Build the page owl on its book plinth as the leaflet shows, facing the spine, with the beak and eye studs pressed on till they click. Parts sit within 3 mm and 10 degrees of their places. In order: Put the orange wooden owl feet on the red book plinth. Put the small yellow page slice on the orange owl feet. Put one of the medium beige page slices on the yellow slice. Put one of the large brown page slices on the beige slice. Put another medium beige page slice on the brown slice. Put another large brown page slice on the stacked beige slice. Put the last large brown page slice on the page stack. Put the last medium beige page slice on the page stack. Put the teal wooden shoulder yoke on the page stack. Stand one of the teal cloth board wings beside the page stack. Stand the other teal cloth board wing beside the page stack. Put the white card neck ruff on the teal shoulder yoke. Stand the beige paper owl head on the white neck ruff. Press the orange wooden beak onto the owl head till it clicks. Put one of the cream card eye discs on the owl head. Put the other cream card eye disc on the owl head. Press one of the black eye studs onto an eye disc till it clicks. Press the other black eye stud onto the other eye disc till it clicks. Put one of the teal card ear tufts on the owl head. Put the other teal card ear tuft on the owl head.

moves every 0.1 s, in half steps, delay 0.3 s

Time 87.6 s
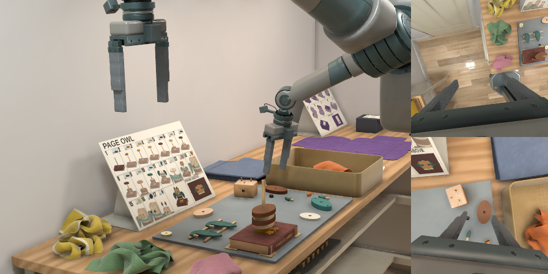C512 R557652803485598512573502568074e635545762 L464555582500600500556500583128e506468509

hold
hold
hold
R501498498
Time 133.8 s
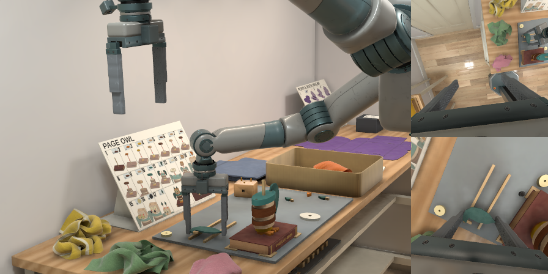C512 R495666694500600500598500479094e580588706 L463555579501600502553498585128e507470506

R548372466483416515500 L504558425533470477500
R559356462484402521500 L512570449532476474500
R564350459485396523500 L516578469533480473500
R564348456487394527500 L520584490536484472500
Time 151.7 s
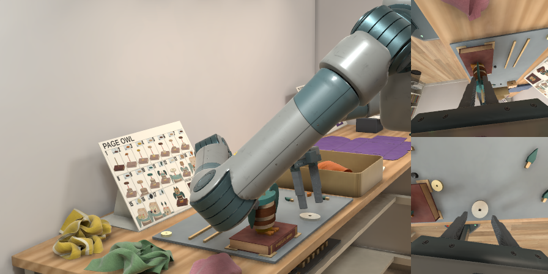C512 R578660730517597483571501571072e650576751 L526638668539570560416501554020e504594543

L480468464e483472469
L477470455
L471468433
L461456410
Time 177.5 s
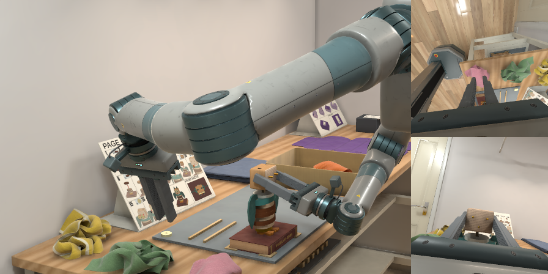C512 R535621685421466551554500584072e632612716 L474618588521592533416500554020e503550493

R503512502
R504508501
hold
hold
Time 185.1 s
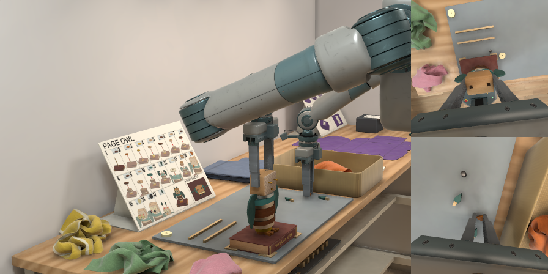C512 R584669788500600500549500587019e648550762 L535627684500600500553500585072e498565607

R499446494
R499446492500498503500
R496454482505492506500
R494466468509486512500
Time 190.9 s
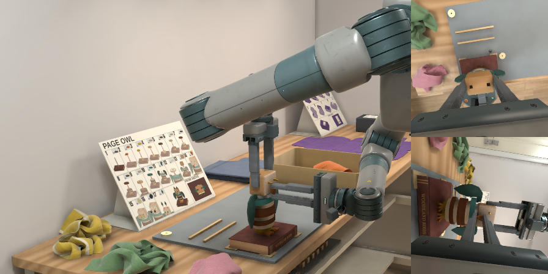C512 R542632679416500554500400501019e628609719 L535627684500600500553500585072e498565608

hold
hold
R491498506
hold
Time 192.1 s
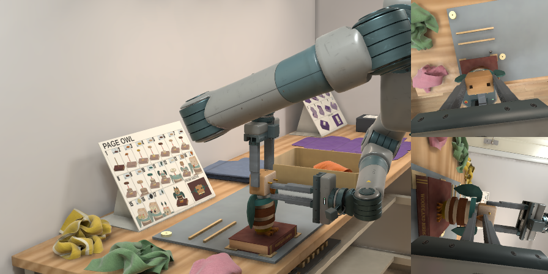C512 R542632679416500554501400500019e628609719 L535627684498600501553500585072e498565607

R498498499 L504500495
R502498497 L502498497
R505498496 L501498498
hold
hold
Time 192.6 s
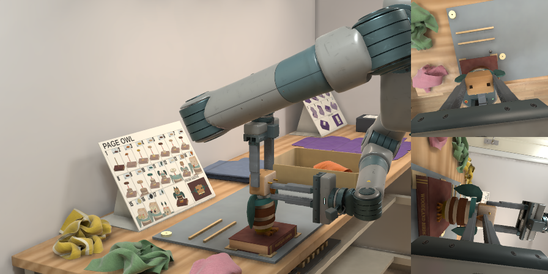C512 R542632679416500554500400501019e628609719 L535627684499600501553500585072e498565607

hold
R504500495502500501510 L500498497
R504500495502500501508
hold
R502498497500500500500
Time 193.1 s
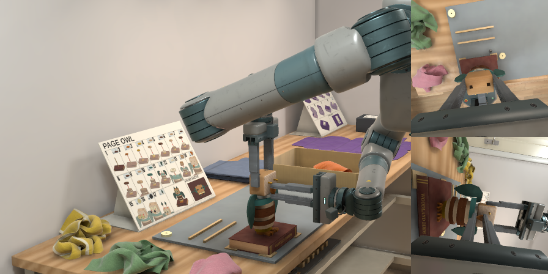C512 R542631679416501553500400501019e628609719 L535627684500600500553500585072e498566608

R505498496e493496502
R512498491
R521498489497500500500
R532502484493502500500
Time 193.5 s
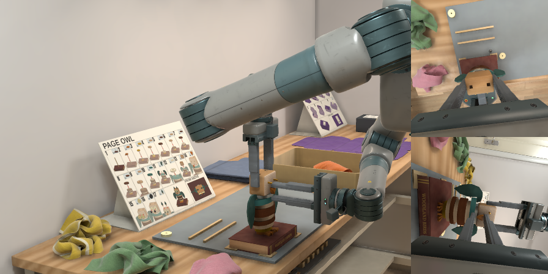C512 R542632679416500553500400500027e629609719 L535627684500600500553500585072e498565608

R545512497479508501500e557522485
R555524517459518501500e577524485
R557538544436528504500e584516496
R553546563421534505500
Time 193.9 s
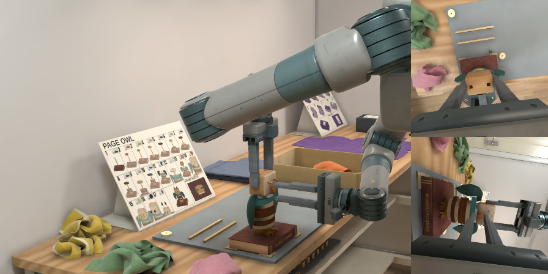C512 R545632678416501554500400502027e629609718 L535627684500600500553500585072e498565608

R542554577414542504500
R531556584412546503500
R524556587412550503500
R518554585415554503500
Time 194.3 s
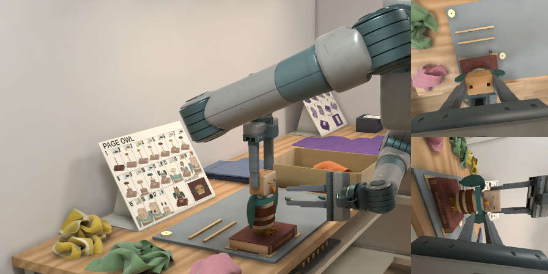C512 R554638684423519561504406534027e642612717 L535627684500600500553500585072e498565608

R512548583416558504500
R508544579419562504500
R503538575420566502521
R501534568422568500500
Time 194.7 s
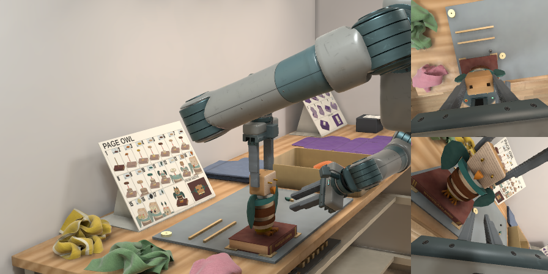C512 R559648699441551562522436573027e652609722 L535627684500600500553500585072e498565608

R497526560424572500500
R491518548426576499500
R483510535427580500500
R476506522430584499500
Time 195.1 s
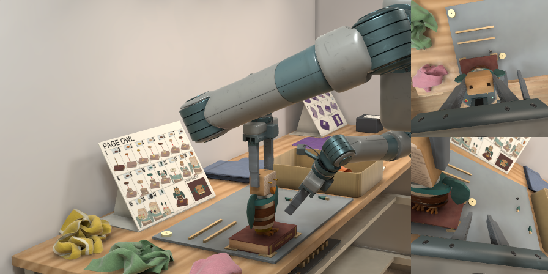C512 R560655713462579549553475581048e656606726 L535627684500600500553500585072e498565608

R470504507434586500500
R461504495437588500500
R455502486441590498500e435532450
R450502480442592496500e430534444
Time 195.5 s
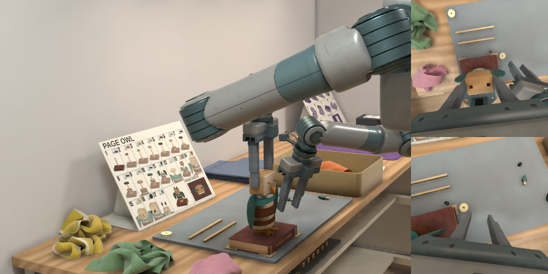C512 R557658721480595523586505551048e652606726 L535627684500600500553500585072e498565608

R449502474445590493500
R449502474450584492500
R455500476460568492500
R471500483474546495500
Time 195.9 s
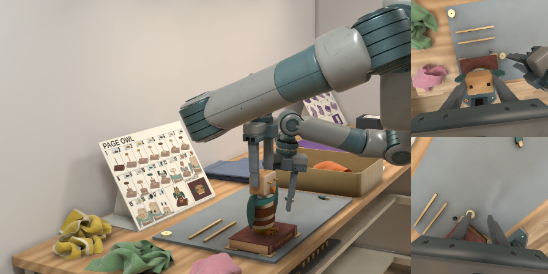C512 R550659720486599495599513495048e641612718 L535627684500600500553500585072e498565608

R484498488485526496500
hold
hold
hold
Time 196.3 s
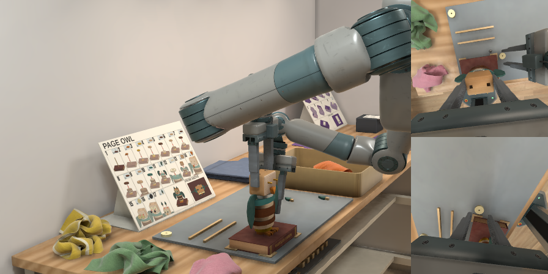C512 R542660716485596475588502452048e632615711 L535627684500600500553500585072e498565608

R500502497
R498506496
R498520496
R500532497
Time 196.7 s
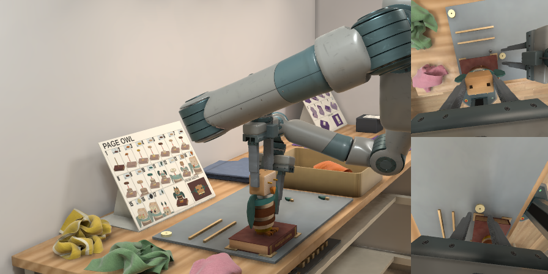C512 R541659715484595473585500448048e631615710 L535627684500600500553500585072e498565608

R501540498
R501540498
R501530498
R500518497
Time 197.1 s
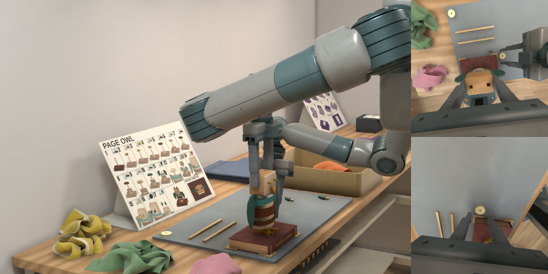C512 R541664715484595473585499448048e631616709 L535627684500600500553500585072e498565608

hold
R500500497502500501460
R501498498502500501460
R501498498500500500460
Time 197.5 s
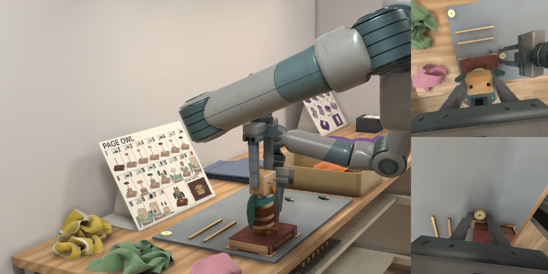C512 R541669715484595473585500448048e632616708 L535627684500600500553500585072e498565608

R501498498500500500490
R500496497500500500490
R500488497500500500490
R500472497e491498498
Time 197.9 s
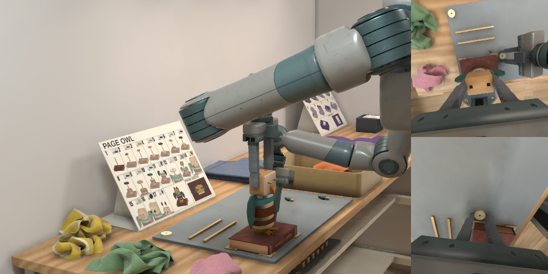C512 R541669715484595474585500448031e632616708 L535627684500600500553500585072e498565608

R501438498
R502402497502500504500e495482529
R512372491507496513500e529466567
R528362483512490524500e569456588
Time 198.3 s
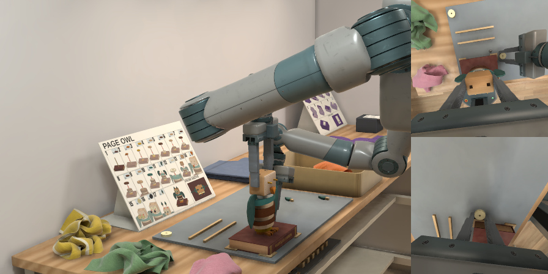C512 R540667715484595474585500448031e632616708 L535627684500600500553500585072e498565608

R552372472520482540500e619460578
R569386462526476555500e657476545
R581416454537474564500e697478519
R583444450545474570500e725456516
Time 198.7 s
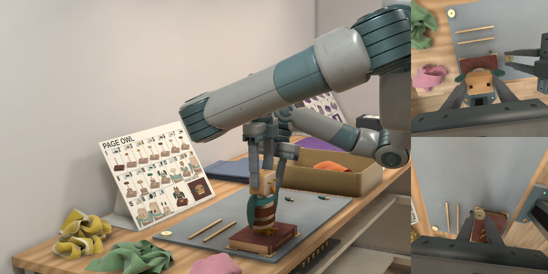C512 R543646714476595479586511450031e637612717 L535627684500600500553500585072e498565608

R569466442553474568500e714456490
R549476432556476568500e687480444
R517480422560480563500e638528376
R489482416561486559500e595558333
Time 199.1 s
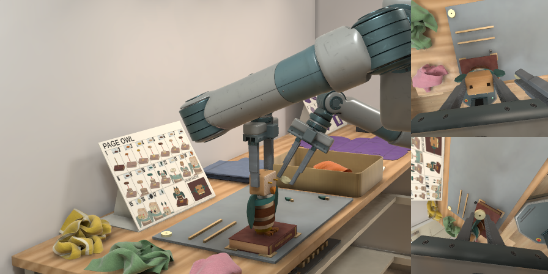C512 R556632708444583494580552470031e667607723 L535627684500600500553500585072e498565608

R468482413563490556500e562570303
R459480408567496554500e541566282
R458482413567500551500
R460482424560504543500
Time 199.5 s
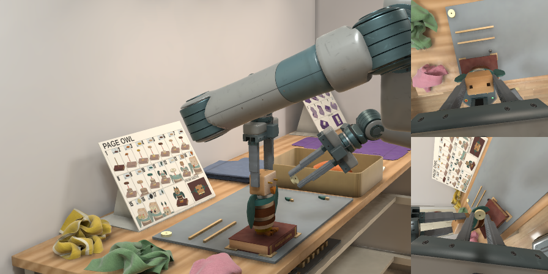C512 R558629695418556510556583502031e694608707 L535627684500600500553500585072e498565607

R465488443547504531500
R473492469528502516500
R481496488514500508500
hold
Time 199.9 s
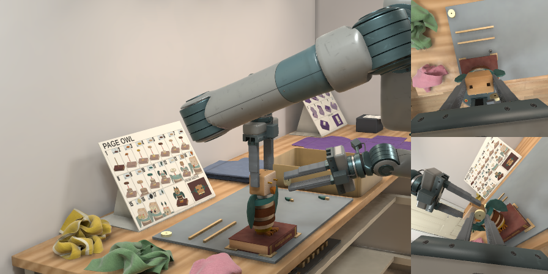C512 R551626681406523525531588535031e699618670 L535627684500600500553500585072e498565608

hold
hold
hold
hold
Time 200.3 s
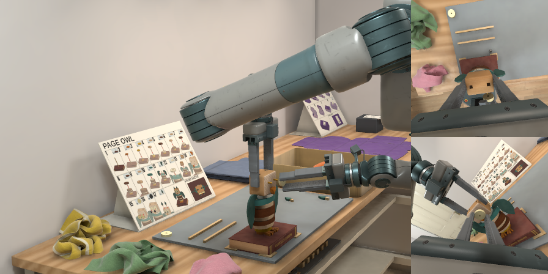C512 R548626679405516528527586543031e697620657 L535627684500600500553500585072e498565608

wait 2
R500498497500502500500
R501500496
R498500496
R496500499
R490498503
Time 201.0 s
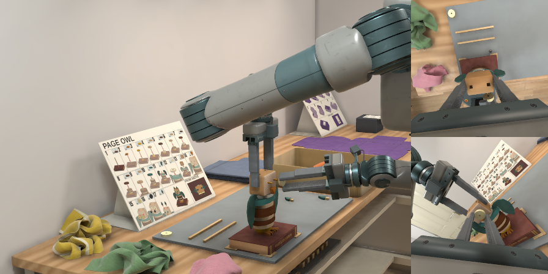C512 R548626679405516528527587542031e697620657 L535627684500600500553500585072e498565608

R489498504
R489498504
R492498504
R492498504
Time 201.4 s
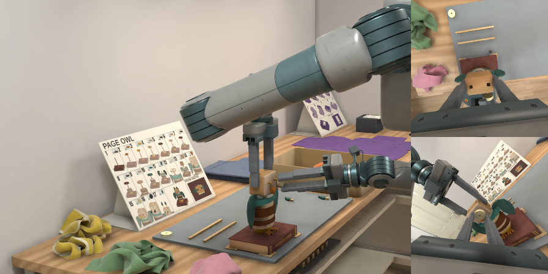C512 R547626679405516528527587542031e696621656 L535627684500600500553500585072e498565608

R490498503
R489498504
R489498504
R492498504
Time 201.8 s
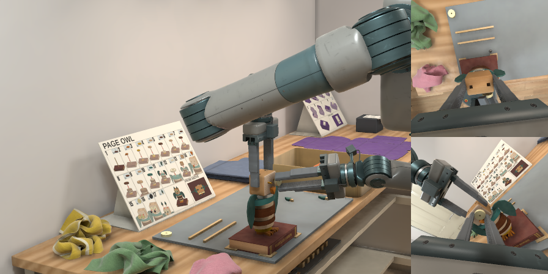C512 R545626680405516528527586542031e694622658 L535627684500600500553500585072e498565608

hold
hold
hold
L501498498500500500516
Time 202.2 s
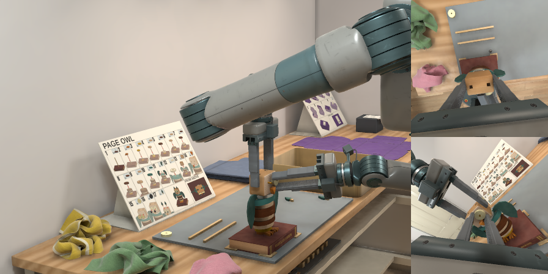C512 R543626682405516528527587542031e692622660 L535627684500600500553500585072e498565608

hold
hold
hold
R501498498499500502510 L501496498
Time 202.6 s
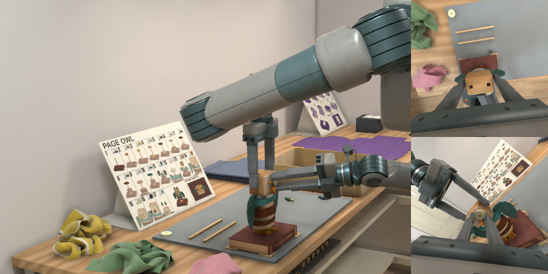C512 R543626682405516528527587542031e692622660 L535627684500600500553500585088e498565608

R501498498499500502508 L501486498
L502470497
R505498496 L502446497
R512498494 L499432494
R520496490 L493440487
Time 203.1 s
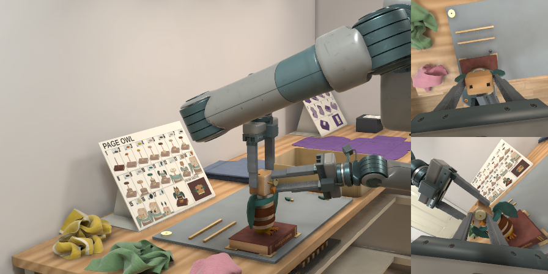C512 R543626682405515528527587542041e692622660 L535627684500600500553500585088e498565608

R527494485 L483462469e477476477
R517492471 L463484439e465486443
R502488454 L445494408
R482474428 L427496384
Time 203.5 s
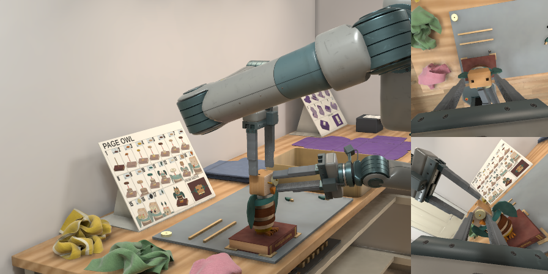C512 R545626681405515528527587542039e693622659 L534617683500600500553500585088e496561608

R466456409 L421498369
R456438406502500497500 L418498367
R452430418504500495500 L419500365
R444446452508498486500e403532492 L420500368
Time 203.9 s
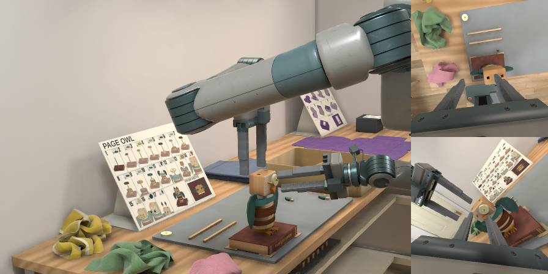C512 R546624675405515528527587542039e694621653 L526615671500600500553500585088e489559595

R433468489511498476500e380538529 L420498368e481476347
R418490525515494464500e348540570 L418498370e489470346
R408502545518492456500e324532595 L418498370
R402508556519488452500e311518602 L418500370
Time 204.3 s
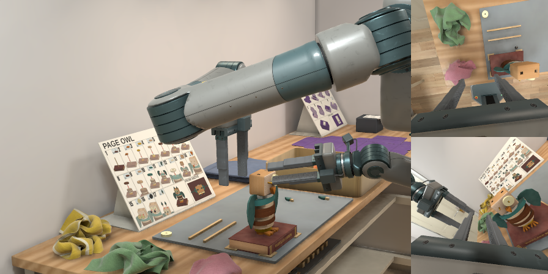C512 R537613660406518529530585543039e683625644 L512615647500600501553499585088e483558568

R401510560520486450500e306500599 L420498368
R403508562519486449500 L420498368
R404508563519484449504 L422496368
R404508563517482448500 L423498371
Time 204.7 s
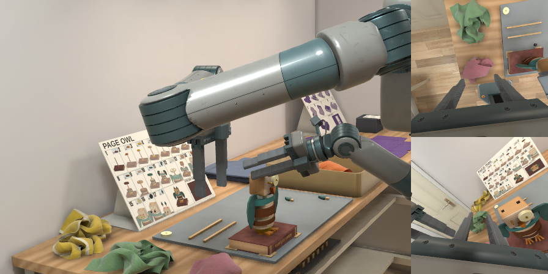C512 R522613666411536528546571553039e655631657 L497615625500600501553499585088e482553541

R406512564516480449500e334436582 L425496375
R405522561513478450500e351428573 L435498395
R407540562512476451500e367422565 L450500417
R405564561509474452500e382420559 L470512450
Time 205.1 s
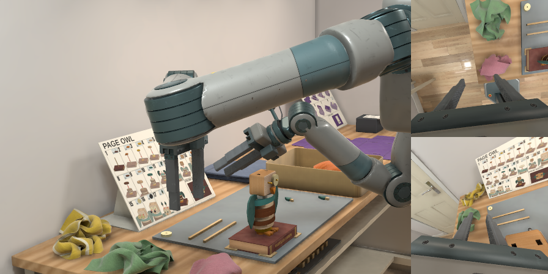C512 R504615677423559526559548565039e623626673 L483615601501600500553499585088e488547517

R408588561508474453500e394420547 L487522475
R416600557506474456500e403422534 L498520493
R423604552505476461500e407422522
R433600545503478467500e413424509
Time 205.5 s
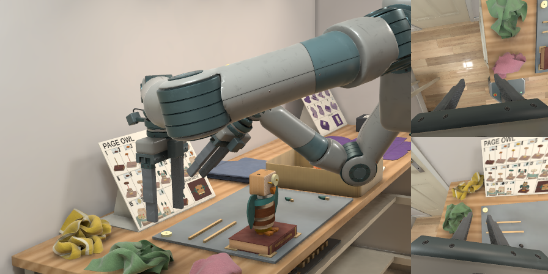C512 R487622687441577522560524577043e599613685 L473616586501600500553499585088e494542504

R444596538503480472500
R453592532503482477500
R467586523502488484500
R481578515500492490500
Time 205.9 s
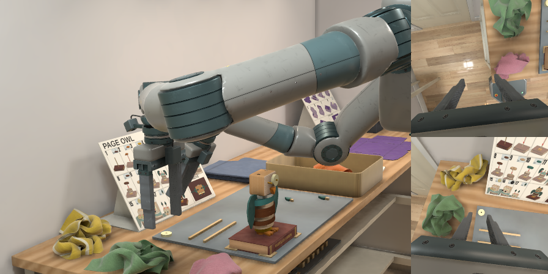C512 R472639697459590518551507586043e582600690 L472619585500600500553500585088e494543503

R491558508
R499536504
hold
R506506499
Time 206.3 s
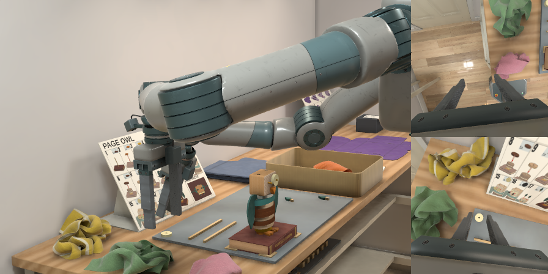C512 R465654701469594515544500590043e571589688 L472619585500600500553500585088e494543503

L503498500
L503498500
hold
hold
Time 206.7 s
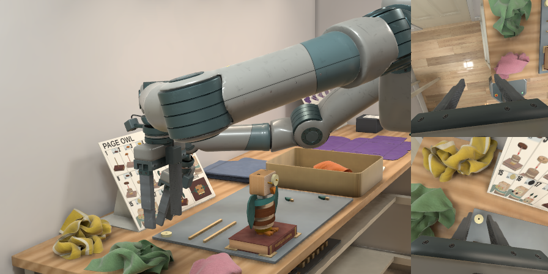C512 R464659702469594515544500590043e570588687 L472619585500600500553500585088e494543503

hold
hold
R504496501
R506496502 L505496504
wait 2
L504498501
L504498501
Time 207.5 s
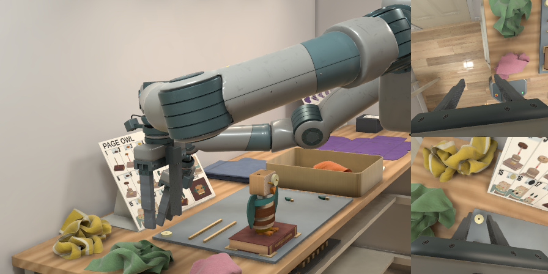C512 R464659702469594515544500590043e570588687 L472619585500600500553500585088e494543503

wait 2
R503500502
R503506502
R502518501
R503530500
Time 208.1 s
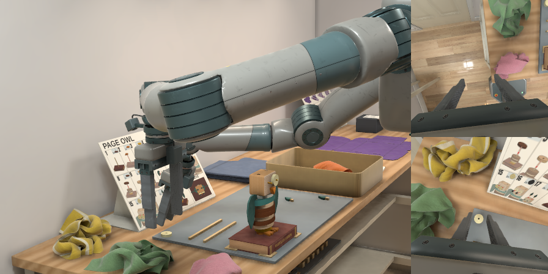C512 R464659702469594515544500590043e570588687 L473619585500600500553500585088e494543503

R503538500
R504538498
R504528498
R504518501
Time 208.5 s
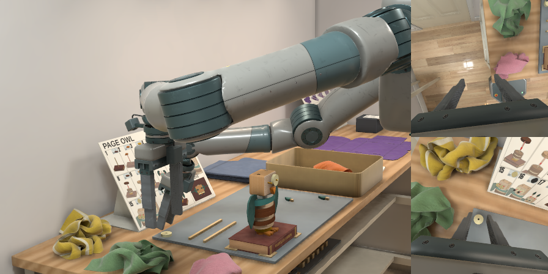C512 R464663702469594515544500590043e570588686 L473619585500600500553500585088e494543503

hold
R504500501500498500460
R506496499500498500460
R506496499500500500469
